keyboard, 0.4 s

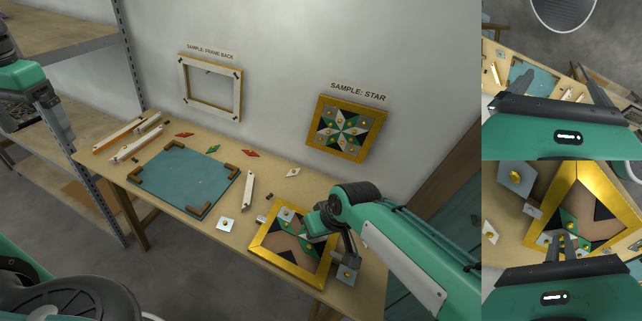R 208 549 321, -7 97 25, -97 0 -26, 11. L -354 266 350, 0 100 0, -98 0 20, 110. Camera 1325, 3 68 73, 100 -4 0

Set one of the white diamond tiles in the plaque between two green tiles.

R> f6 x11
